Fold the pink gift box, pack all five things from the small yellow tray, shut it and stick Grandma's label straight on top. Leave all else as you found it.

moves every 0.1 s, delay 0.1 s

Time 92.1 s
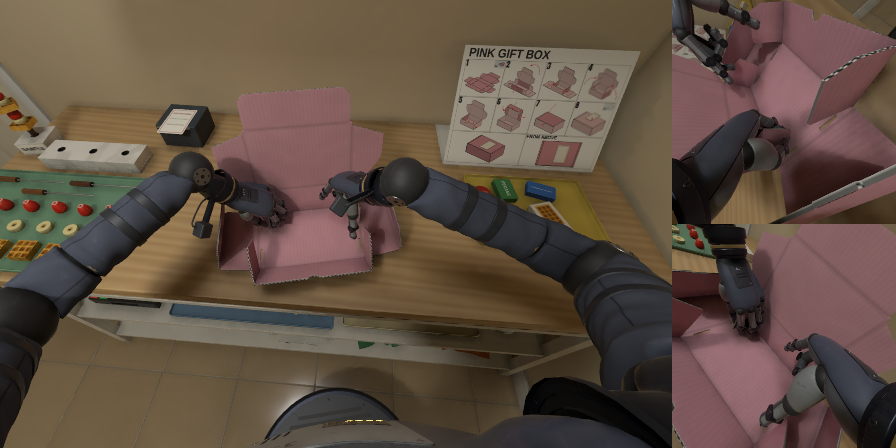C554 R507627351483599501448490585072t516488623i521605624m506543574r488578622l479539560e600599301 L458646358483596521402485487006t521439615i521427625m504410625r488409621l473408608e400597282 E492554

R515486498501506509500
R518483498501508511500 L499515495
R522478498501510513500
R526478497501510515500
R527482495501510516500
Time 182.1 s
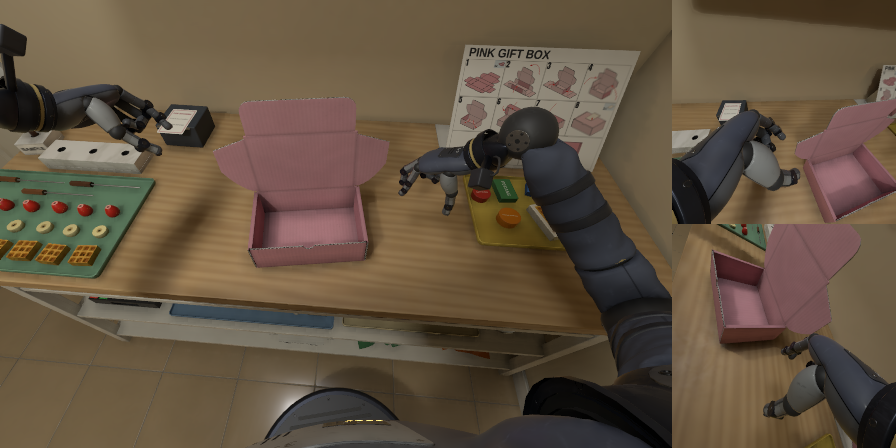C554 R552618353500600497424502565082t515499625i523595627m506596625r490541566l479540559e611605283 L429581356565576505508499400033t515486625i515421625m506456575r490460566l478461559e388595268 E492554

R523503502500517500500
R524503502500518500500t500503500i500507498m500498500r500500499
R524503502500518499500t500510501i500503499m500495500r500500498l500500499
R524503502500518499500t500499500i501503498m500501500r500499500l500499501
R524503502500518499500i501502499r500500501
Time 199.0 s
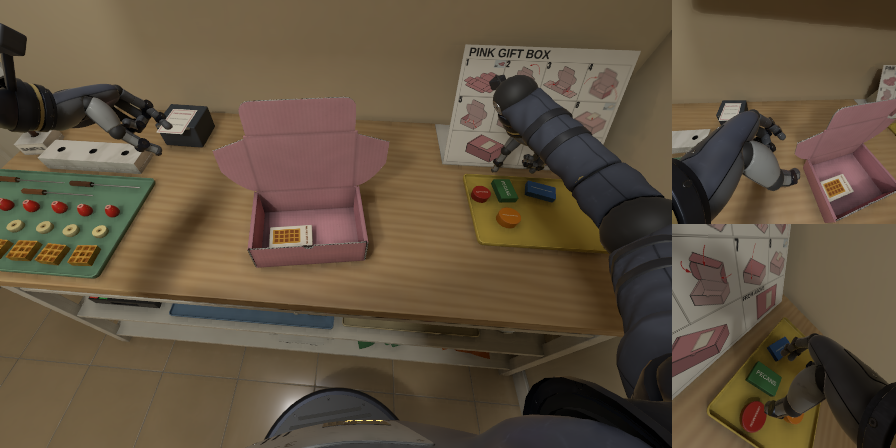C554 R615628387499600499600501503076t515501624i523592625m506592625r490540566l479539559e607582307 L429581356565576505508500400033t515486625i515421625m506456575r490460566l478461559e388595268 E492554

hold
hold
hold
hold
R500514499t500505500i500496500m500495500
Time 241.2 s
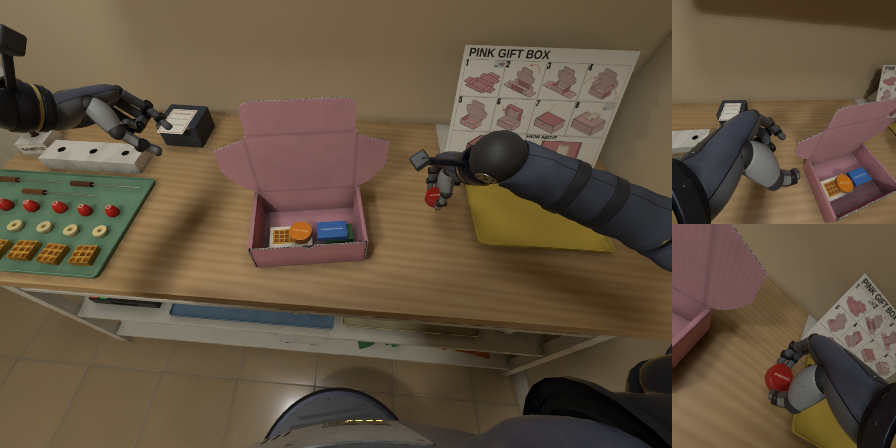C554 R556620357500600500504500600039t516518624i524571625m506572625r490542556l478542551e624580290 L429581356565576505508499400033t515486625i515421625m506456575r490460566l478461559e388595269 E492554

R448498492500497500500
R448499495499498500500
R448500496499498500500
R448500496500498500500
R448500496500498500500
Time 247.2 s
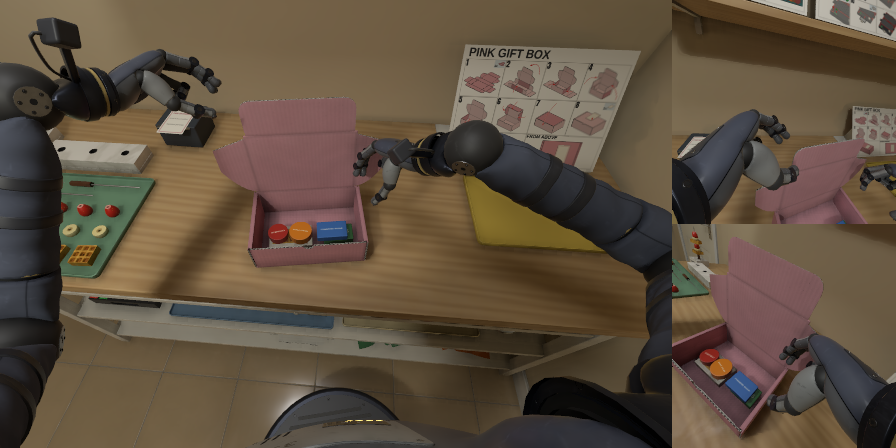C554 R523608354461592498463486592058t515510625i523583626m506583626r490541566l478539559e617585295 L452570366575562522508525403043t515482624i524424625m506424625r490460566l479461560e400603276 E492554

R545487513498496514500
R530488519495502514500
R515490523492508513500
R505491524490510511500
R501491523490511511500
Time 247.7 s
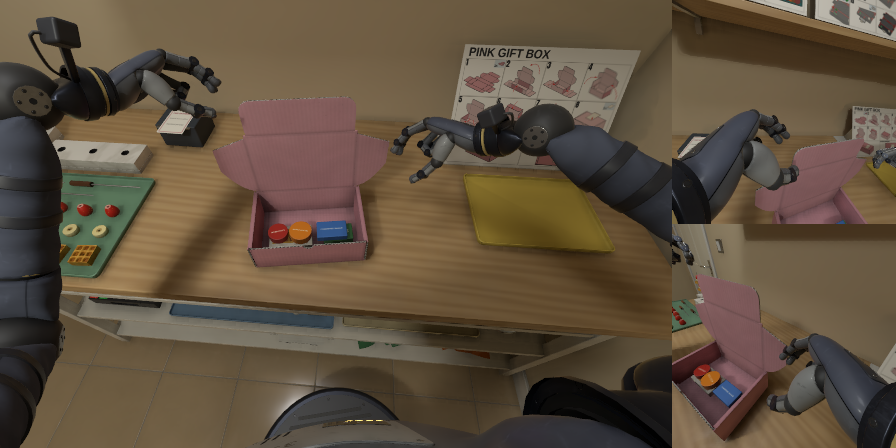C554 R540601363440580493469485594058t515510625i523583626m506583626r490541566l478540559e629576283 L452570366575562522508525403044t515482624i524424625m506424625r490460566l479461560e400602276 E492554

R500492522489511511500
R501493522490511510500
R501494519492510508500
R500495515493508506500
R500497508496504504500
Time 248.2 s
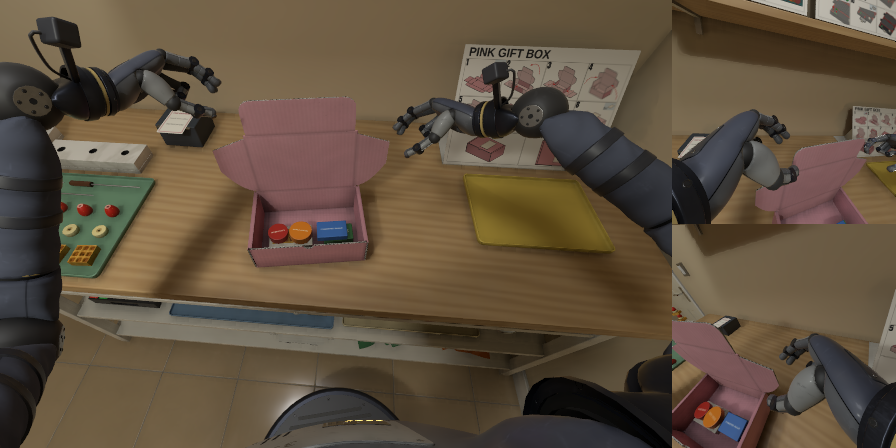C554 R539597375425566493489498599058t515510625i523583626m506583626r490541566l478540559e625579289 L452570366575562522508525403044t515482624i524424625m506424625r490460566l479461560e400602276 E492554

hold
R500500500
hold
hold
R492506498500501500500t500504500i500497500m500495500 L509507503502500500500t500496500i500504500m500504500
R485513495500502500500t500505500i500496500 L518514506504501500500t500495500m500505500
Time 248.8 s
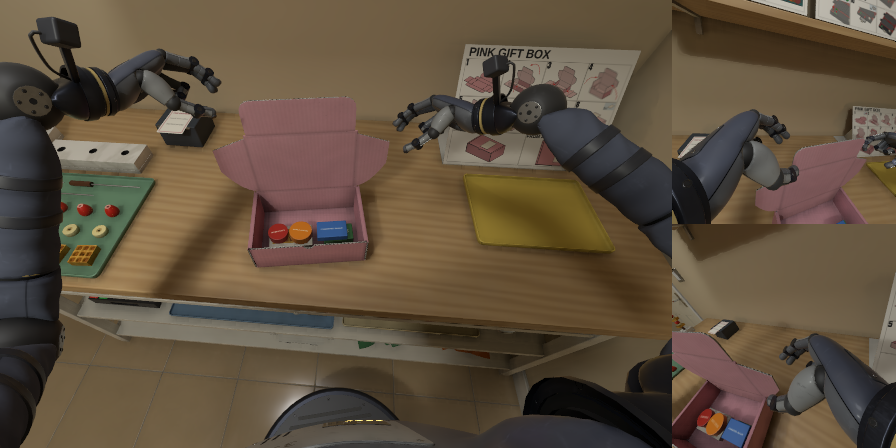C554 R539596376423564494492500600058t515510625i523583626m506583626r490541566l478540559e624579290 L452570366575562523508525404043t515482624i524424625m506424625r490460566l479461560e400602276 E492554

R482516495500502500500i500496500m500494500 L522518507504502500500i500504500m500505500
R483516495500502500500t500504500i500495500m500494500 L522517507504502500500t500496500i500504500m500505500
R483516495t500504500i500495500m500494500 L521517506504501501500t500497500i500504500m500505500
R485513496500501500500t500504500i500494500m500494500 L519515505504501501500t500497500i500504500m500505500
R491507497t500504500i500494500m500494500 L511509503502501500500t500497500i500504500m500505500
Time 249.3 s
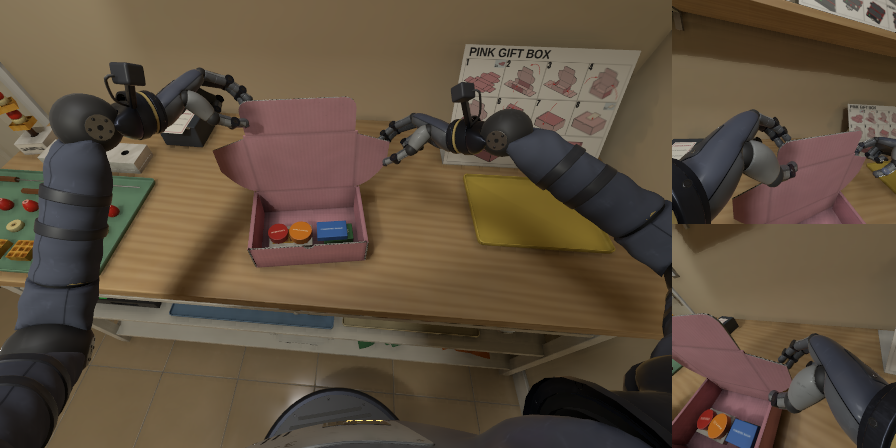C554 R530605374423564496495501600042t515517625i523576626m506573626r490541566l478540559e621584291 L464579370575561525505533406029t515476624i524431625m506432625r490460566l479461560e407608276 E492554

R497503499t500505500i500494500m500494500 Lt500497500i500504500m500505500
Rt500505500i500493500m500494500 L500499500t500497500i500504500m500505500
Rt500505500i500493500m500494500 Lt500496500i500504500m500505500
Rt500505500i500493500m500494500 Li500504500m500505500
Rt500505500i500493500m500494500 Lt499496500i500504500m500505500
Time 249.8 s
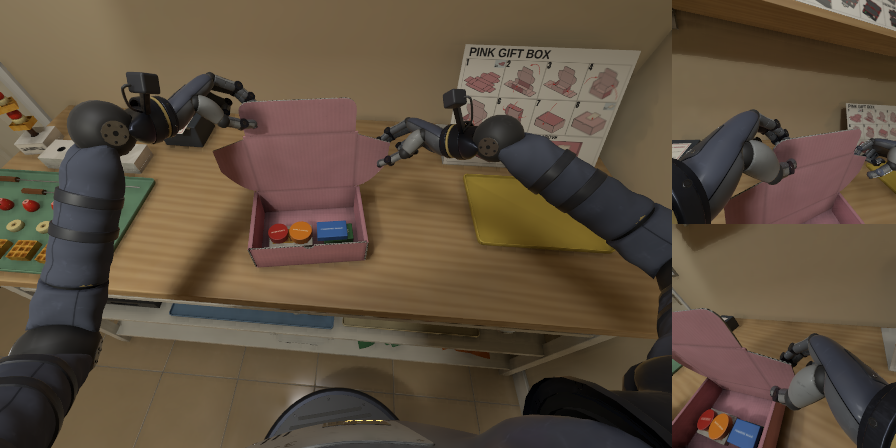C554 R528606373423564496495501600026t515524625i523566626m506564626r490541566l478540559e620585291 L466580371576560525504534406018t516471624i524437625m506440625r490460566l479461560e409610276 E492554

Rt500506499i500493499m500493499 Lt499496500i500504500m500505500
Rt500506499i500493499m500499499 Lt500496500i500504500m500505500
Rt500505500i500494500 Lt500496500i500505500m500505500
Ri500495500 Lt500496500i500505500m500504500
Rt500503500i500501500 Lt500501500i500505500m500503500
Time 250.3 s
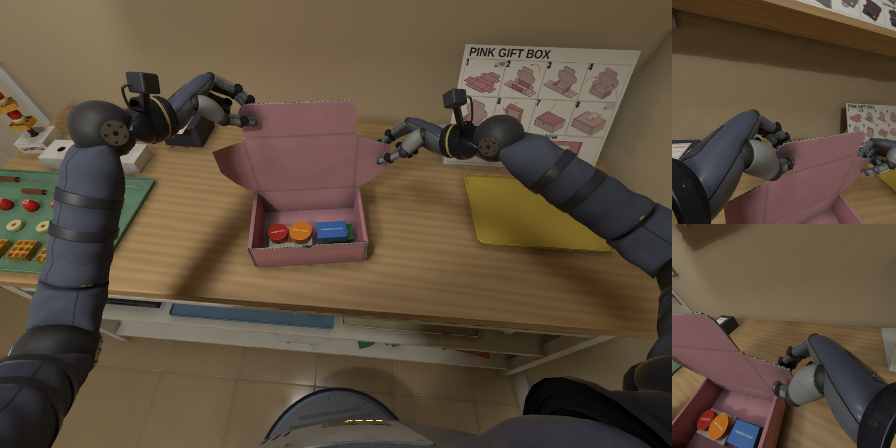C554 R528606373423564496495501600012t515532624i524557626m506560625r490541566l478540559e620585291 L466580371576560525504533406006t515466624i524443625m506447626r490460566l479461560e409610276 E492554

Rt500505500 Li500505500
Rt500505500 Lt501494498i499502499m500503498
Rt500505500 Lt502482495i498506497m499507496r500500498l500500498
Rt500505500 Lt503472489i497510494m499511493r500500497
Rt500505500 Lt503472488i497513494m499512493l501500497
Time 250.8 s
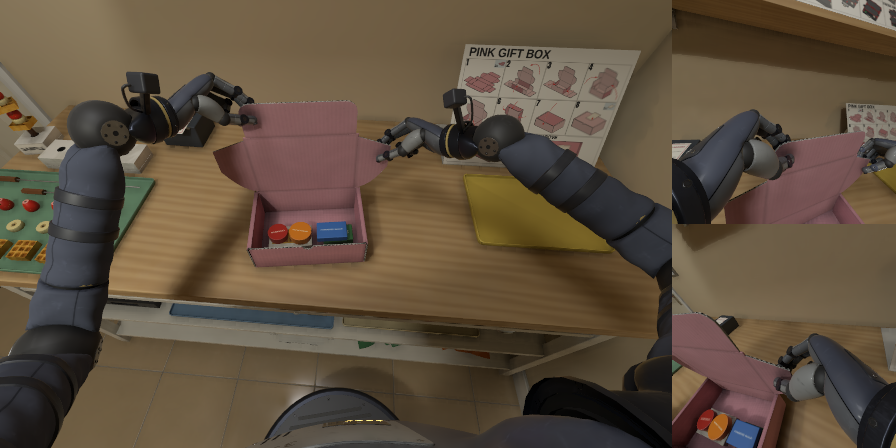C554 R528606373423564496495501600006t515538624i524558626m506561625r490541566l478540559e620585291 L466580371576561525504533406000t515463624i523447625m506451624r490460565l479461559e409610276 E492554

Rt500504500 Li497514493r500500497
Rt500506498i499495499m500496499 Lt502475489m500512493r500500497l501499498
Rt501516493i498489497m499491497r500500497l501500498 Ll500500498
Rt503525487i497484494m499486494 Lr500500497l500500498
Rt503526486i497484493l501500497
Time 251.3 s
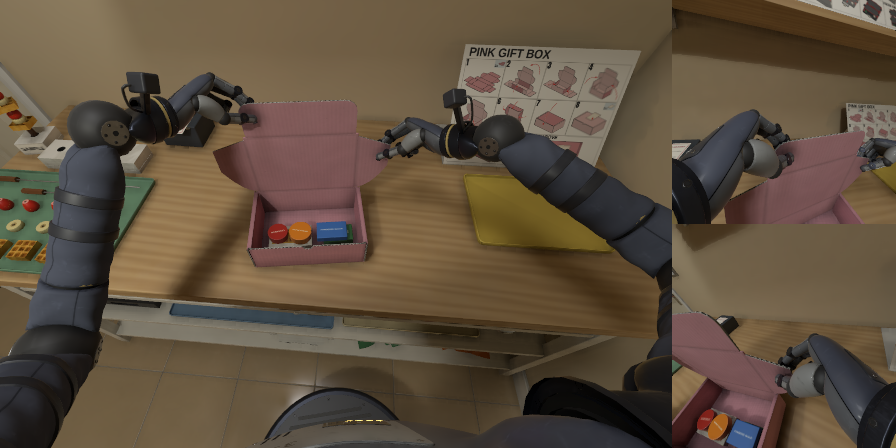C554 R528606373423564496495501600000t515543624i523556626m506557624r490541564l479540558e620585291 L466581371576561525504533406000t516462624i523447624m507451624r490460561l479460555e409610276 E492554

Rr500500497 Li498513494r500499497l500499498
Rl500500498
Rr500500497l500500498
Rr500500497l500500498 Lr499499498l500499498
hold
Rr499501497l500501498
Lm497513492r500498499
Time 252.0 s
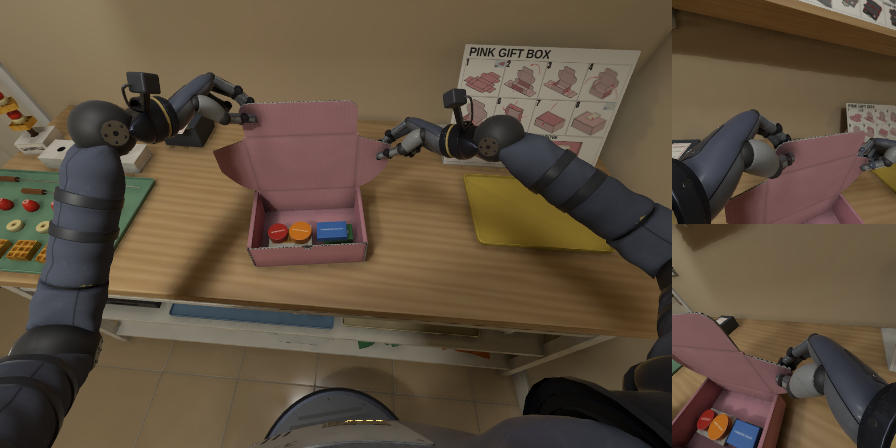C554 R528606373423564496495501600000t515544623i523556625m506557624r491540559l479540554e620585291 L466581371576561525504533406000t516462624i524447624m508451624r490458556l478459551e409610276 E492554

hold
Rt503525488r500501499l500501498
hold
hold
Rr500501499 L499499496507500500500
L499500492514500500500
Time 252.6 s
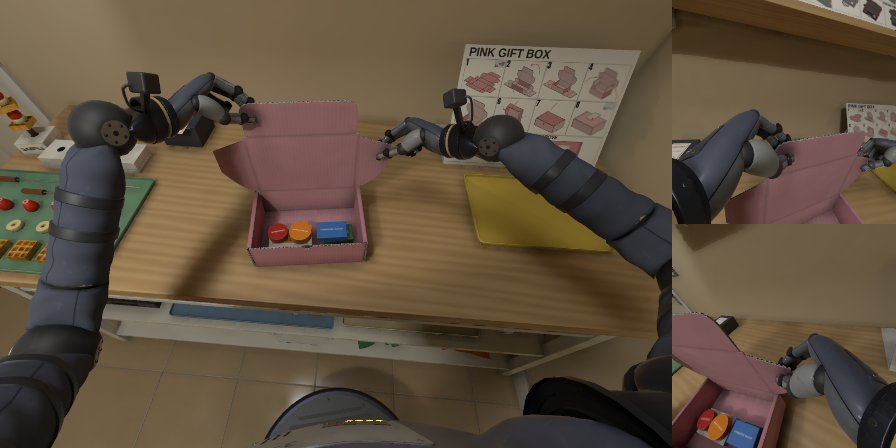C554 R528606373423564496495501600000t515544623i523556625m506556624r490542556l478541551e620585291 L466580370576560526504534406000t516462624i524447625m506452624r490457556l478459551e409610276 E492554

L500501490517500500500
R500499499 L500502490518501500500t500474488i497513495m499512493e505516477
L500503490519501500500
L501505490520501499500
L501506490519502499500
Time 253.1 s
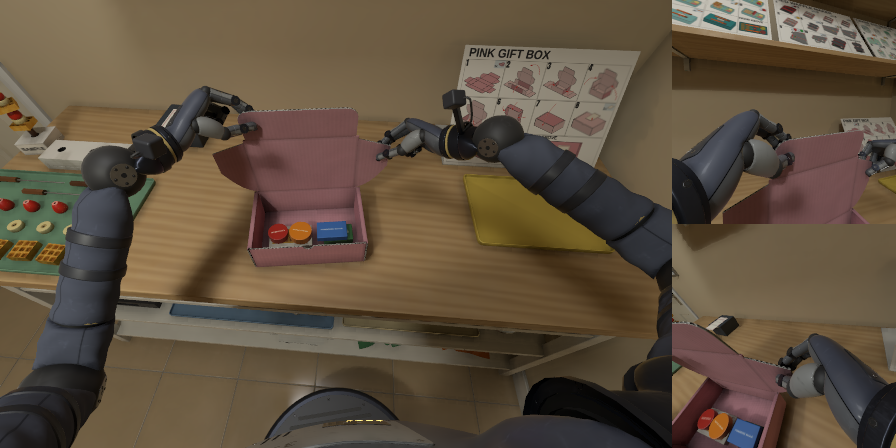C554 R528606373423564496495501600000t514544623i523555625m506557624r490543556l478541551e620585291 L466581366576549543504563422000t517462624i526446626m506452624r490457556l478459551e410618265 E492554

L501508489519502499500t498475488i495515493
L501511490519502499500e507512480
L501514491519502500500e525518483
L501517492519502500500t496477490i494518492m499510494e541522486
Rt505526487m499488494 L501520493518503500500
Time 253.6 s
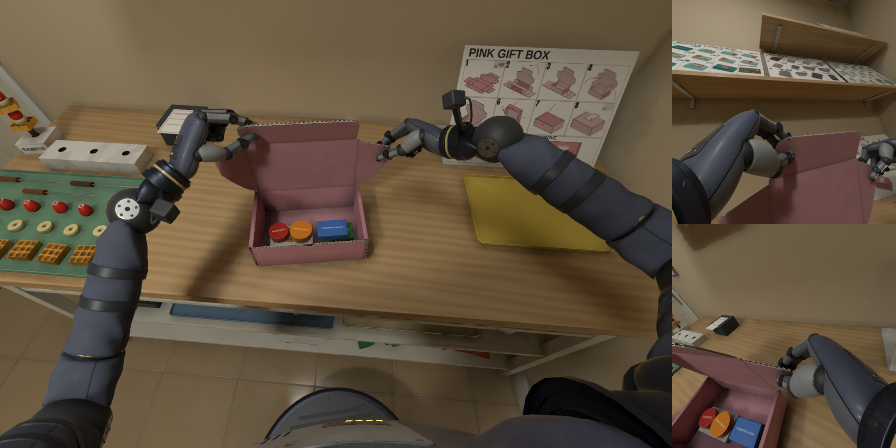C554 R528606373423564496495500600000t514543623i522555625m506557624r490543556l478541551e620586292 L466584361578530555503586449000t519459623i527443626m506452624r490457556l478459551e414624254 E492554

L501524495518503501500t494479490m499512492e540515494
L501526497519503501500i492518492m500514491e528509498
L500526500519503500500i492516493m500517490e521504504
L500523502519503500500e520501511
L500522505518503501500t498478490i495511495m499520489
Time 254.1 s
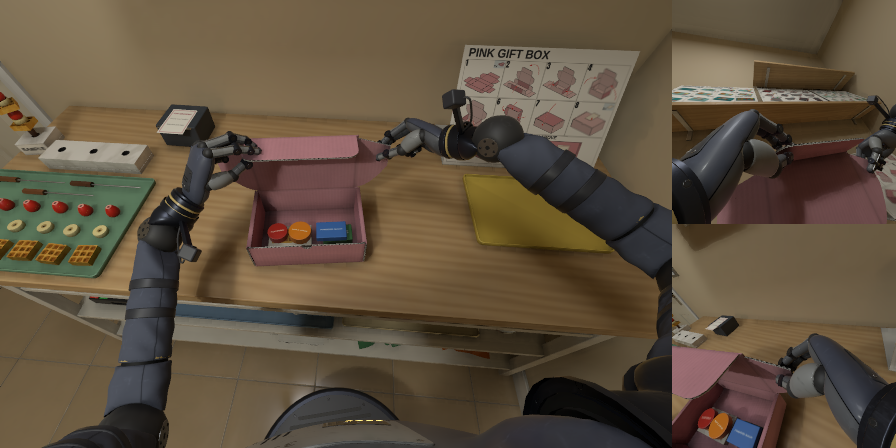C554 R528606373423564496495501600000t514543624i522555625m505556624r490543556l478541551e620585292 L466593358580509560501599483000t515460623i524449624m505447626r490457556l478459551e431630252 E492554

L500522506518503501500
L500520507518503501500t500476489m499519489
L501518508517502502500i498508496m498519489
L501516508515502502500
L500514507512502502500m497523487
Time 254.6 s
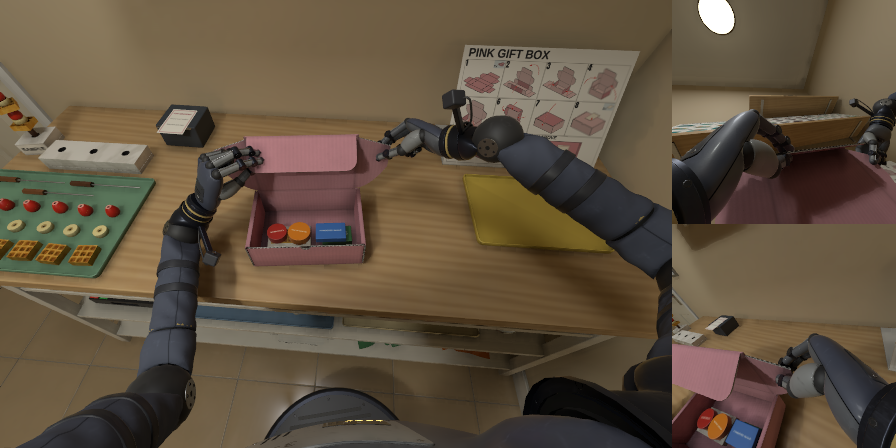C554 R528606373423564496495501600000t514543624i522555625m505556624r490543556l478541551e620585291 L466600361581489558500598519000t512461623i522450624m507444627r490457556l478459551e439628264 E492554

L500510505506502502500
Lt503478490i499507497
hold
hold
L501500496491501501500t502488496i499504499m498513494
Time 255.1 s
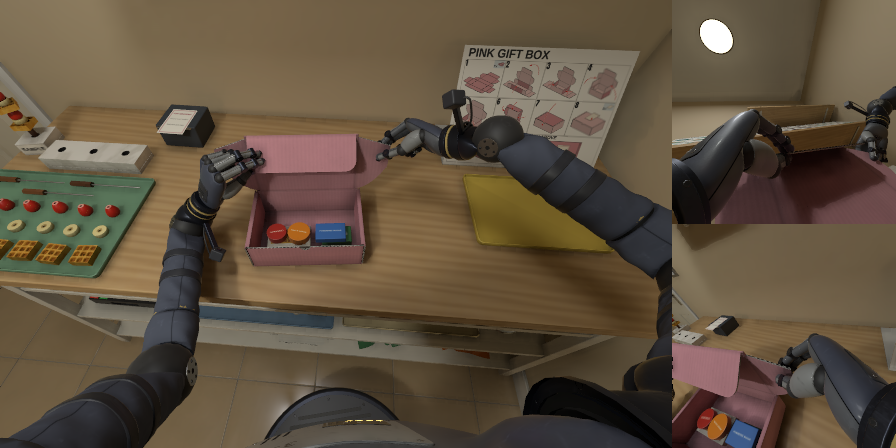C554 R528606373423564496495501600000t515543624i522555625m505556624r490543556l478541551e620585292 L466601363582484555500596529000t512461623i523450624m508444627r490457556l478459551e439624271 E492554

L501494492485501500500t499500500i499500500m500501500
L501489490482500500500t500501500i500499500m500498500e494513469
L499485490481500500500t500502500i500497500m500497500
L495483488481499499500t500504500i500496500m500496500
L489482487482499499500t501508500i500492499m500491499r500501502l500501501e475504471
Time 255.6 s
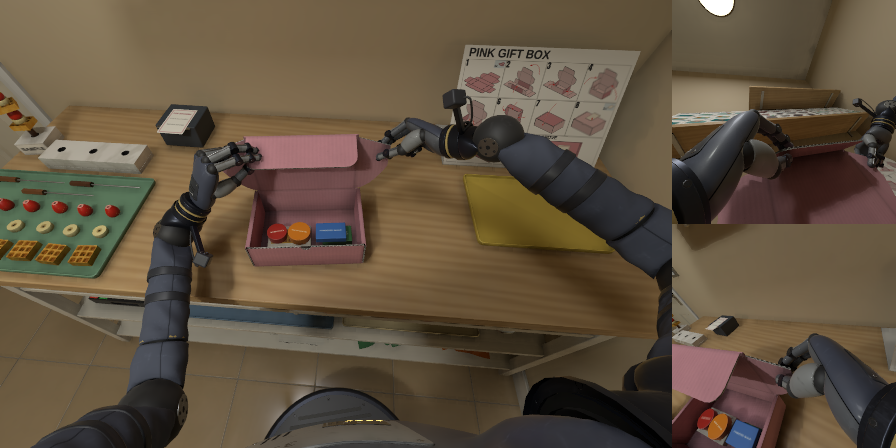C554 R528606373423564496495501600000t515543624i522555625m505556624r490543556l478541551e620585291 L465596359581499559500600502004t512463623i523446625m508442627r490457556l478459551e437629259 E492554

L480484483484500500500t502516501i501482500m499485499r500504504l501503503e463499473
L473486482485502500500t502515501i500482500m499486499r500501505l501502505e458494477
L474489488486506502500i501486500r500501503l500501503
L480493496487510503500t501504500i500495500m499497499r500499504l500500502
L485496501488513504500i501500501l500499503
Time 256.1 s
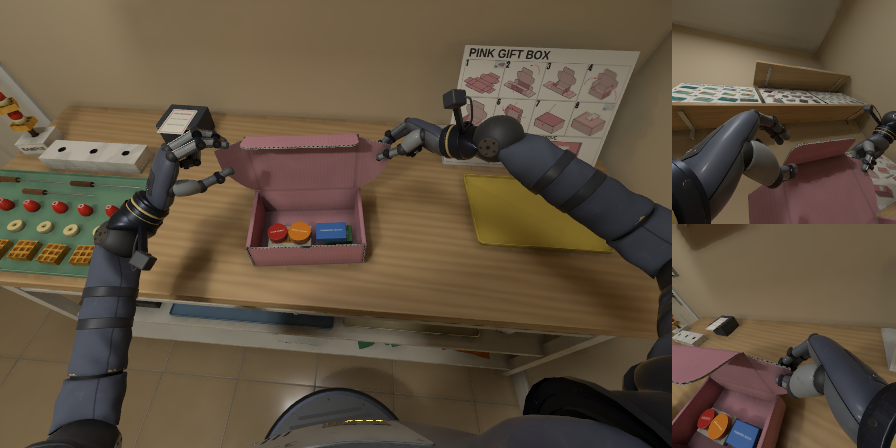C554 R528606373423564496495501600000t515543624i522555625m505556624r490543556l478541551e620585291 L454589351583518552497596473040t514480625i523425625m507425626r490459561l478461555e418628247 E492554

L487498504488513504500t501501500r500499503
L487497505488513504500r500500502l500500503
L488497504488513504500
L488498504489513505500r500501501
L488499505489513505500r500501501l501500501
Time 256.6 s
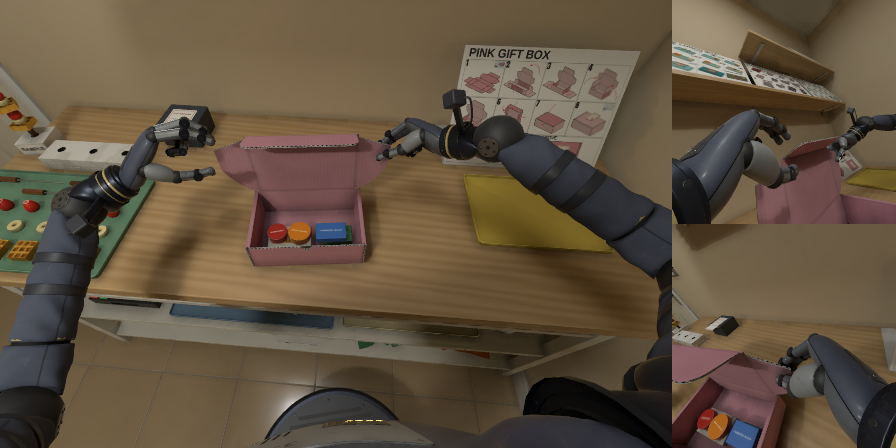C554 R528606373423564496495501600000t515543624i522555625m505556624r490543556l478541551e620585291 L447589352591533525481587455040t515481624i524426626m506425625r490459565l478461559e401616255 E492554

L488498506488513505500
L488498506488513504500r500501501
Rt504525488 L489498505488513504500
L489499505488512505500
L489499506487511506500
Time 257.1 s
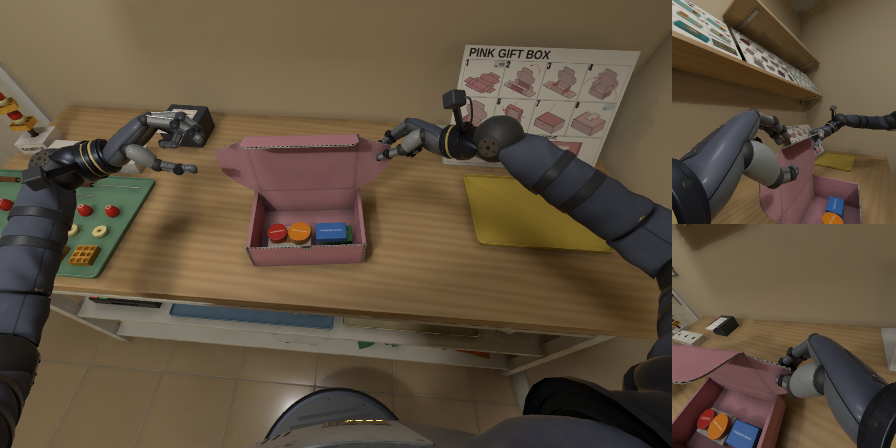C554 R528606373423564496495501600000t515543624i522555625m505556624r490543556l478541551e620585291 L441588354590542493462573444040t515481624i524426626m506425625r490460566l479461560e395604268 E492554

L489500507485509506500
L490501508484504506500
L491502509484500506500
L493503509485495506500
L495504509486492507500e490491495
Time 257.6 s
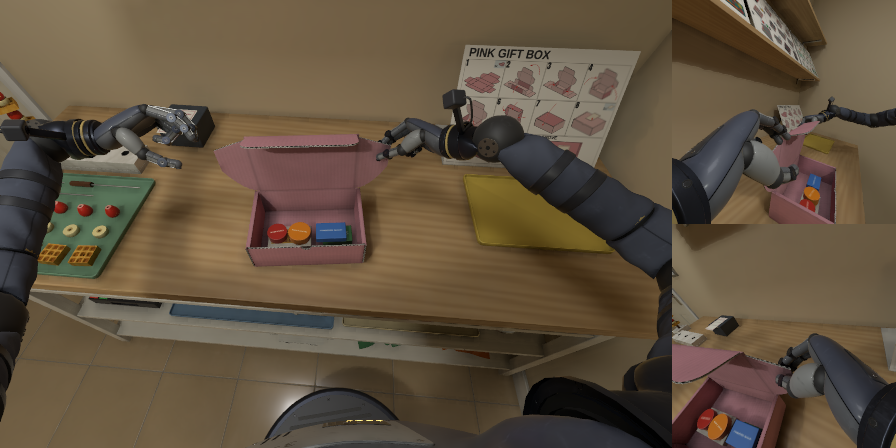C554 R528606373423564496495501600000t515543624i522555625m505556624r490543556l478541551e620585291 L435589357584546472450550430040t515481624i524426626m506425625r490460566l479461560e394593279 E492554

L497504508488489507500e487494490
L498504507490487506500e487497487
L500505507491486506500
L500504507491485506500
L500504507491485506500
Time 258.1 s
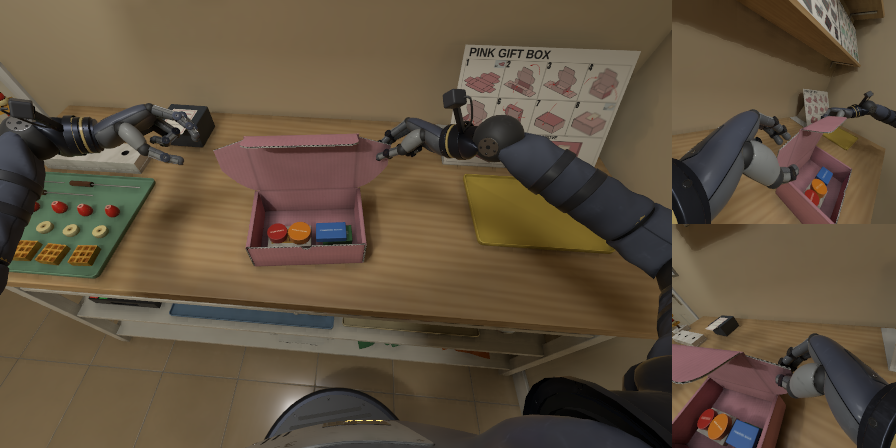C554 R528606373423564496495501600000t515543624i522555625m505556624r490543556l478541551e620585291 L434592362584551481463528411040t515481624i524426626m506425625r490460566l479461560e388590274 E492554

L501504506491485506500
L501504506491485506500
L501504506492485506500
L501503507492485506500
L501503507492486506500
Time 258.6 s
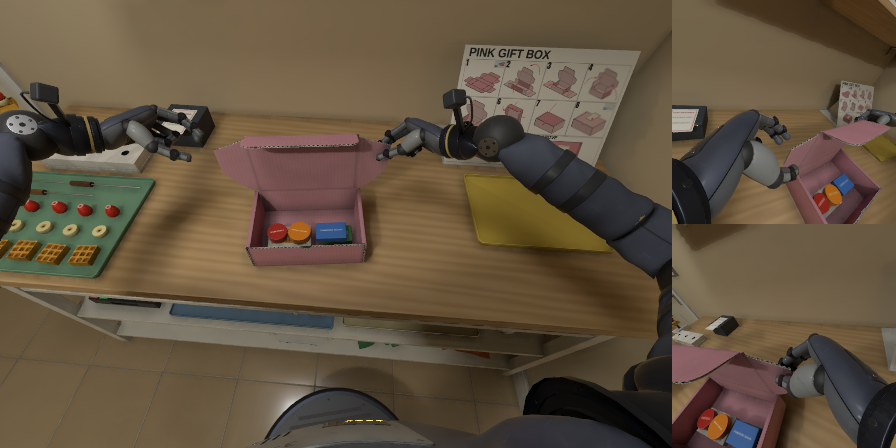C554 R528606373423564496495501600000t515543624i522555625m505556624r490543556l478541551e620585291 L434594367581558495488509401040t515481624i524426626m506425625r490460566l479461560e382587268 E492554

L501503506493488505500
L500502504495490504500
L500501502497494502500
L500500500499498501500
hold
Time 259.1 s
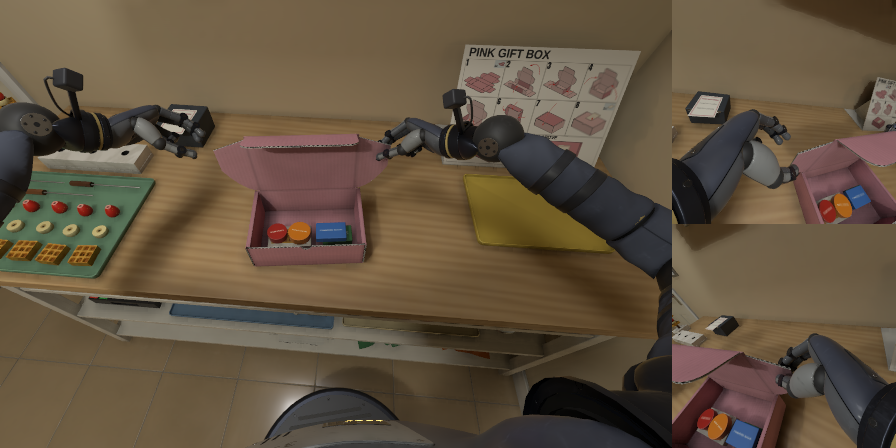C554 R528606373423564496495501600000t515543624i522555625m505556624r490543556l478541551e620585291 L434596369577564503505499400040t515481624i524426626m506425625r490460566l479461560e380582267 E492554

hold
hold
hold
L500501500
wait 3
L508506500t500495500i500506500m500505500
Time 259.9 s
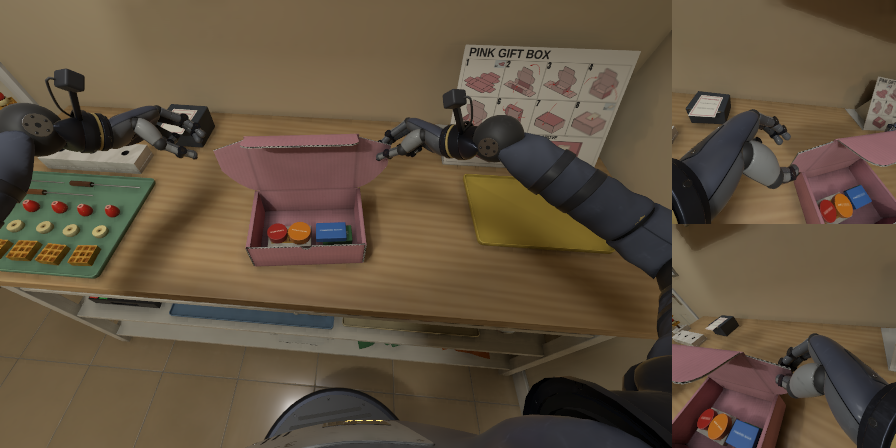C554 R528606373423564496495501600000t515543624i522555625m505556624r490543556l478541551e620585291 L434596369577564503505499400040t515481624i524426626m506425625r490460566l479461560e380582267 E492554

L515512501
L519516501t500495500i500507500
L519516502t500495500i500507500m500505500
Rt503524488i498484493 L518515502t500496500i500507500
L516513501t500496500i500507499m500505500
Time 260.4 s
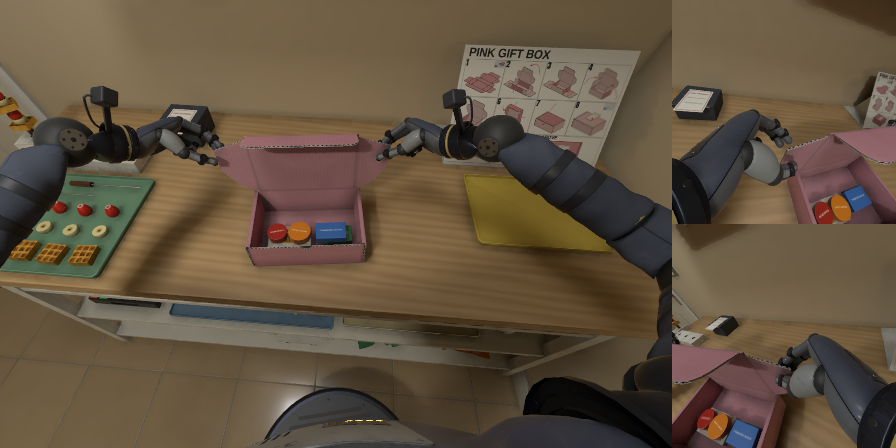C554 R528606373423564496495501600000t515543624i523555625m505556624r490543556l478541551e620585291 L443603370577564503505499400025t515474625i524435626m506432625r490460566l479461560e382585268 E492554

L510508500t500495500i500507499m500505500e502501502
Lt500495500i500506500m500505500
Lt500495500i500504500m500505500
Lt500495500i499505500m500505500
Lt500495500i500506500m500505500
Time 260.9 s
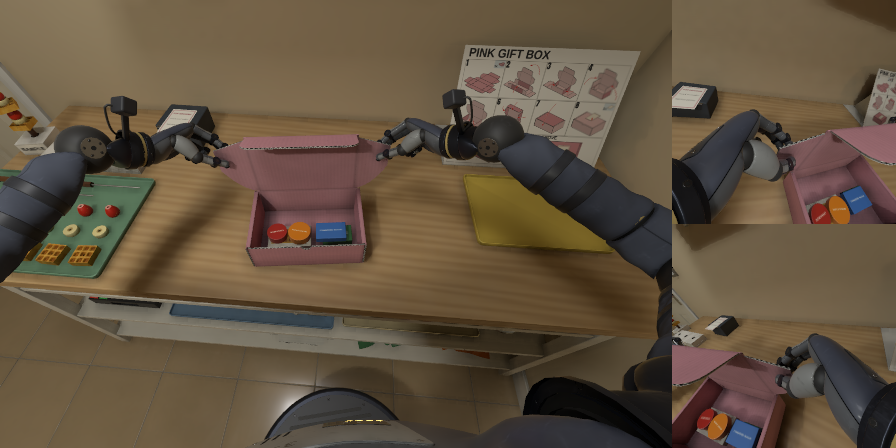C554 R528606373423564496495501600000t515543624i525554625m505556624r490543556l478541551e620585291 L446606370577564503505499400010t515467625i524444625m506440625r490460566l479461560e383587269 E492554

Lt500495500i500505500m500505500
Lt499495500m500505500
Lt499499500i499501499m500505500
Lt500497499i499503499m500500499
Lt501487495i498508497m500504497r500499499l500500498
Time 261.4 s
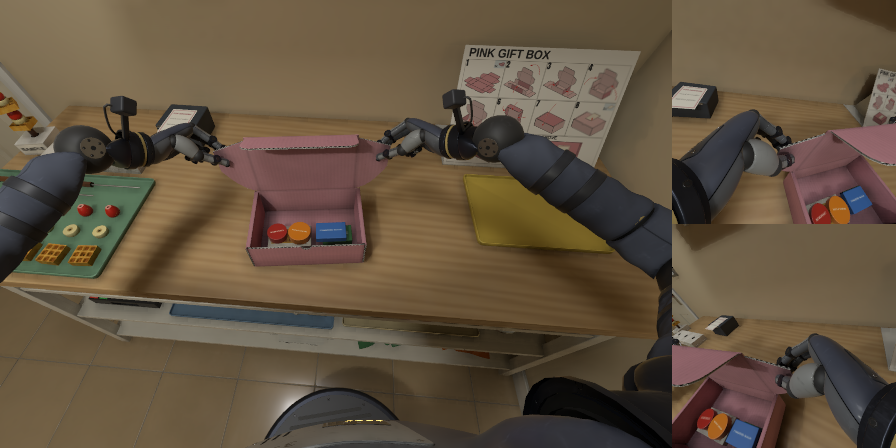C554 R528606373423564496495501600000t515543624i525554625m505556624r490543556l478541551e620585291 L446606370577564503505499400001t515463625i524448626m506447625r490460566l479461560e383587269 E492554

Lt503476490i496513495m499508495r500500497
Lt504470486i495516493m499512494l501500497
Lt503472487r500500497
Li496517492r500500497l501499497
Lr500500497
Lt504472487r500500497l500500498
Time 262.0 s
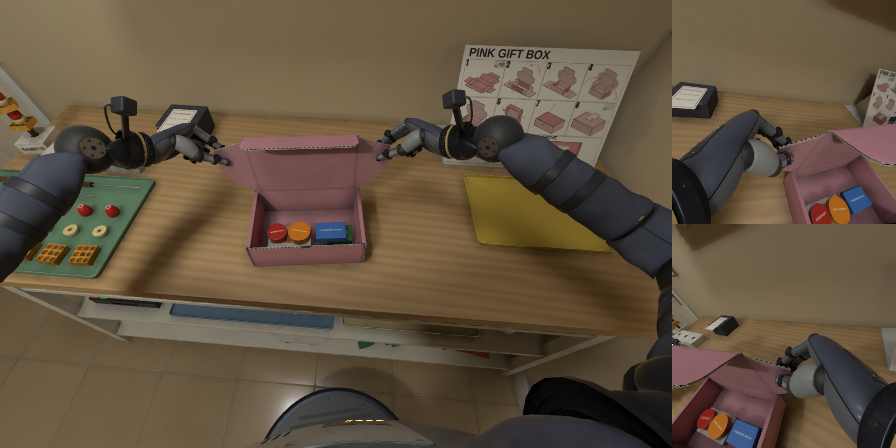C554 R528606373423564496495501600000t515543624i525554625m505556624r490543556l478541551e620585291 L446606370577564503505499400000t515461624i523449626m507448624r490460562l479460556e383587269 E492554

R500500499500501500500 L500500499500499500500r500500497l500500498
R500500497499506501500 L500500496498493499500
R499500493497512502500 L501500491497488498500r500499498l500499498
R498500490496516502500 L502500488497485497500
R497500489496517503500 L503500488496483497500
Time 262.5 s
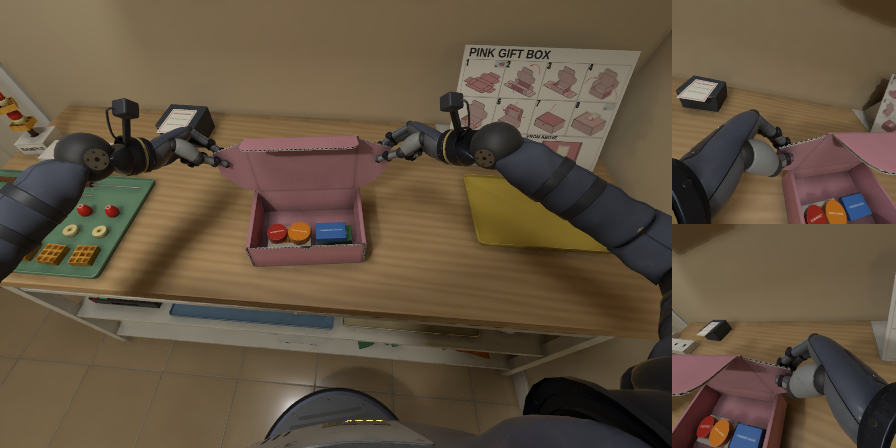C554 R528606372422563504508504600000t515543624i525554625m505556624r490543556l478541551e621586289 L446606368577563511517496402000t514461624i522449626m507448624r491460558l479460553e381586266 E492554

R495500489496518503500t504525488i495485493 L505500488496482496500i497515493r499499499l500499499
R494501489497518504500 L508500489497482496500
R492501488497518505500e489519497 L510500489498482495500m498513493l500499499
R490501488497517505500t507524488i498486493m500487493 L512500490498483495500i496514494r500499499
R488501489498517505500 L513500491498483495500
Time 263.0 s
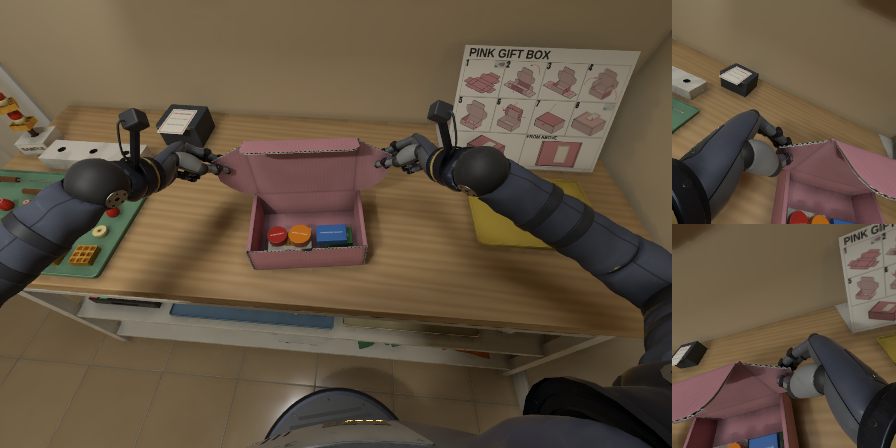C554 R527606367424559527540511591000t512544623i522554625m505557624r490543556l478541551e618594286 L447606363573559534549489413000t514460624i524450625m508447624r490459557l478458551e379588260 E492554

R487501489498517505500 L515500492499483494500
R486501490498517506500i495484493 L516500492500483494500
R486501490499517506500 L515500492500483495500
R486501491499517505500t505526488m500490496 L515500493500483495500
R485501492500517505500e464522507 L516500494501482495500t505472486r500499499
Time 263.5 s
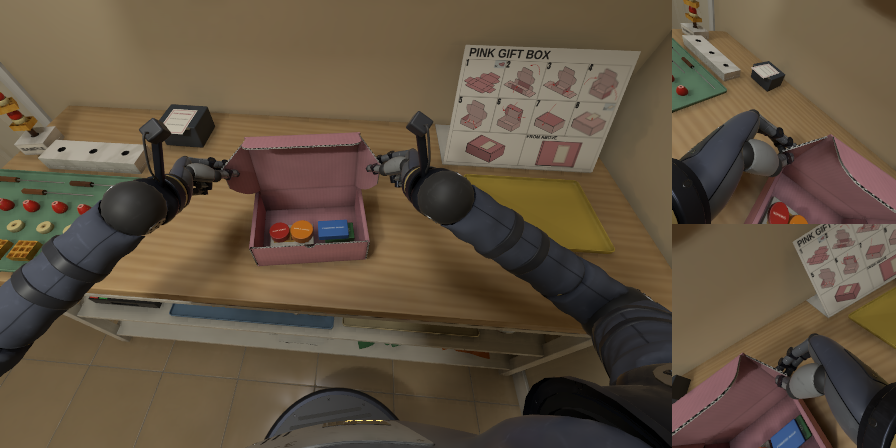C554 R523606363432553550567518573000t514542624i522555625m505556623r490543556l478541551e606607286 L452606360563554556573482434000t516461624i528450626m509448624r490458556l478458551e386600260 E492554

R484501492500517505500e463520507 L516500495501482495500e528523513
R484501493500517506500e461518506 L517500496501483494500e530520513
R483502494501516506500 L518501497502484495500e533520513
R482504493503515505500 L518503495504485496500e533520510
R485511484508511504500e473522481 L516511486508489497500e521520492
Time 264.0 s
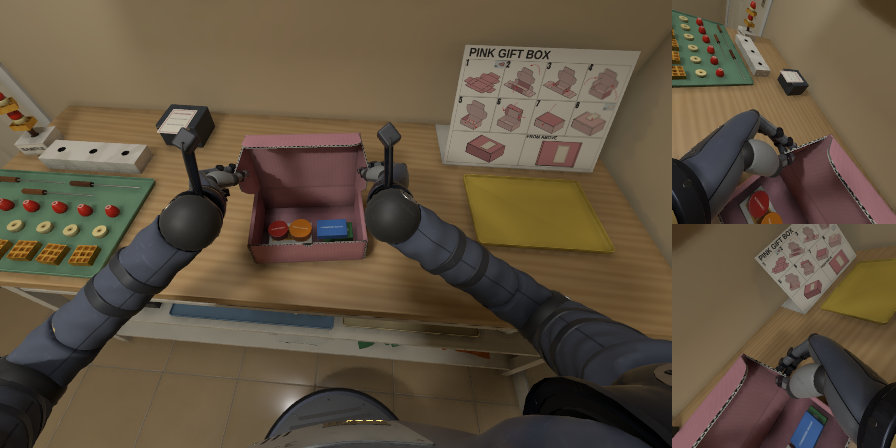C554 R518606361449547572586523546000t514542624i522556625m506558624r490543556l478541551e587617289 L457606358544547576590477462000t516461624i528450626m509447624r490457556l478458551e401611265 E492554

R489519473513505502500e486528456 L513519476513494499500t505471487i492515493e508519472
R493527466516501501500t505525488m500487494e503524445 L511526468517498501500
R495534465517499501500 L509531467518501502500t506472487i492517492m496515492e503520444
R496537472515498500500 L508534474516503502500e510521441
R495535481512497500500 L507533482512503501500e514516449
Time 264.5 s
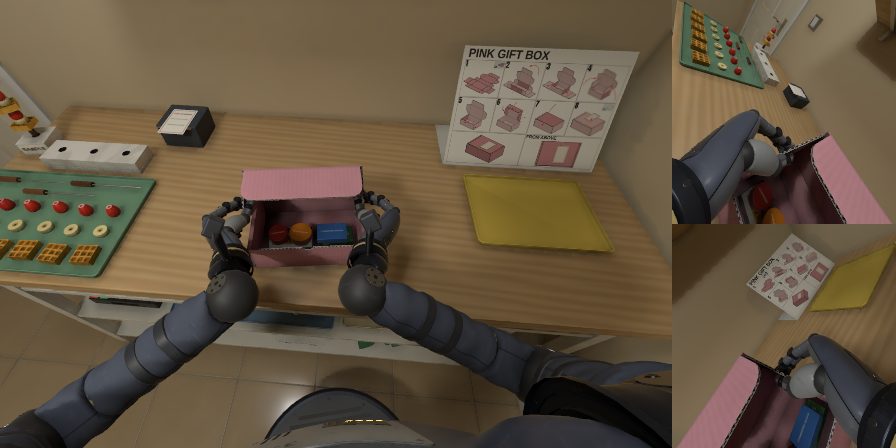C554 R517616348458523588591512541000t514543624i522556625m508558624r490543556l478541551e583627271 L459617345534524591594487468000t515460624i526448626m506445625r490457556l478458551e406621250 E492554

R495525489 L506521491506503500500i492517492m501514492e509508471
R495514495500496500500 L506510497501503500500
L505503500t505473487i491519491
hold
Lt504474488i495522490m501516491
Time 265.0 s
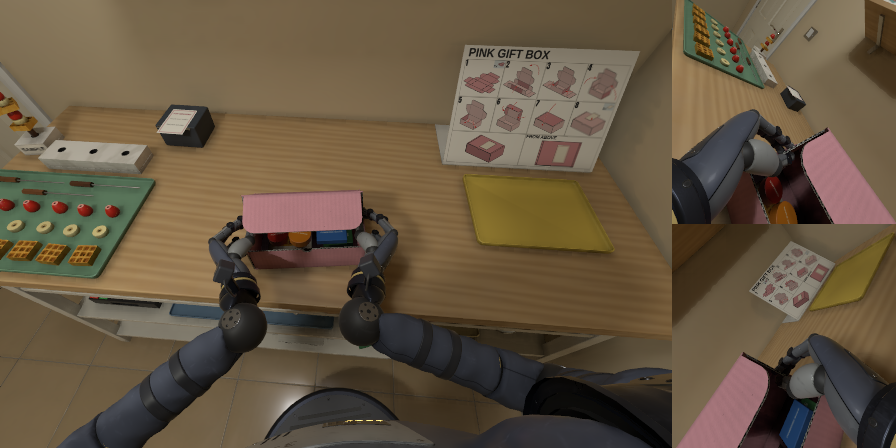C554 R517622344457513589590508542000t515543624i522556626m508558625r490543556l478541551e587628264 L460623341534515593594492467000t517460624i525446627m504445625r490457556l478458551e411626235 E492554

Lt503477490i494517493m500514493
R497506499 L501501500t501489496i497508497m501507497
R498506499 L498501500t501500500i500499500m502500500e497499494
R499505499 L497501500t500501500i501498500m502498500e498500494
R499505499497498499500 Lt500502499i500496500m500496500e498499496
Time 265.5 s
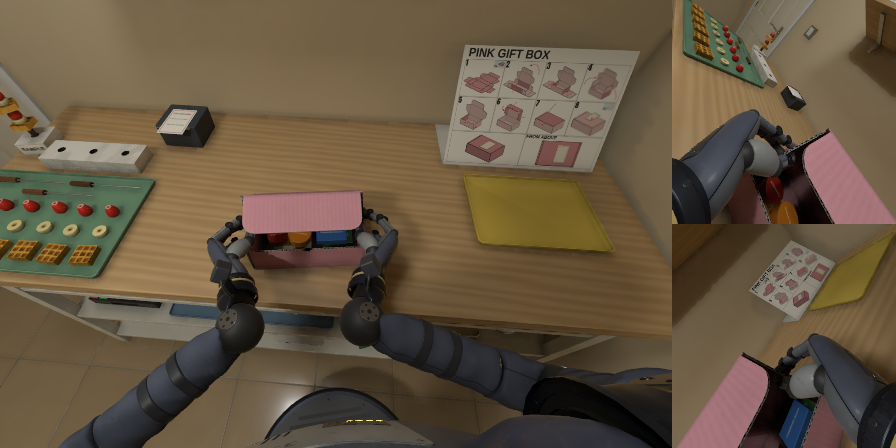C554 R517622344456513589590508543000t515543624i522556625m508558625r490543556l478541551e587628264 L460623341535516592594492466003t517463624i525446627m504445625r490457556l478458551e410626234 E492554

L494497493496504499500t500502499i500496500m500495500e493496489
L490493483492507498500t500508500i500487500m501490500r500501502l500501501e486492476
L486490481490510499500t499518500i501479500m501483500r500502506l500502505e475485479
L484488486489512500500t500522498i500480499m502482500r500501504l500501503
Rt505526488i499486493 L485489494488513502500t500519498i498488499r500502504l501502505
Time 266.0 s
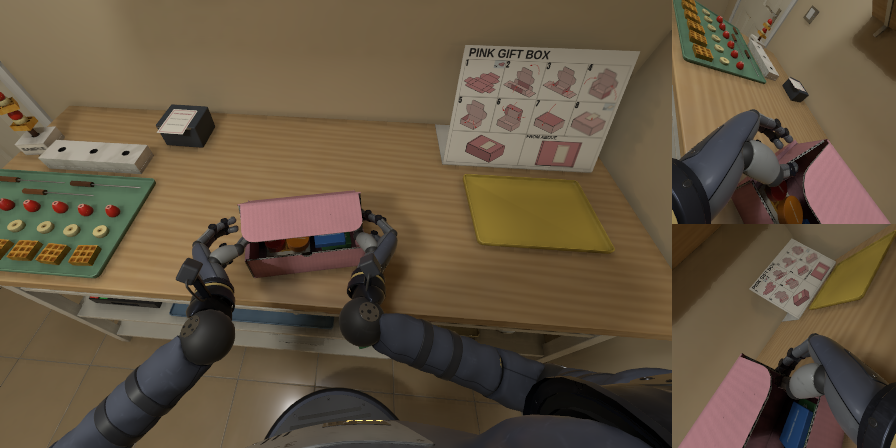C554 R516622344456514589590508543000t515541624i522554625m508555624r490543556l478541551e587628264 L456620335546525585589485456037t515481625i526428627m505429625r490459559l478460554e405623227 E492554

L486490502488514503500t500512498r500501505l501501504
Rt505527487 L487491505488515504500t499501500
L487490506489515504500t500493501
L487490506489514504500t500491502r500500502l500500501
L487491506489514504500l500500501
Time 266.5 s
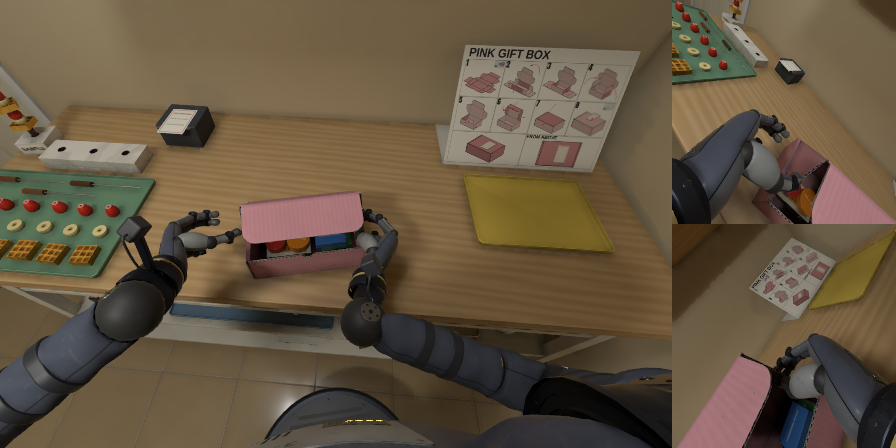C554 R517623344456515588590509544000t517541624i525554625m508555624r490543556l478541551e588628264 L449616335563544563576479439055t515490624i524421626m506421625r490460565l479461559e384604233 E492554

L488491506489514504500
L488491506489514503500t500499500
L488489507489514504500
L490488507490515505500
L494485508492515506500
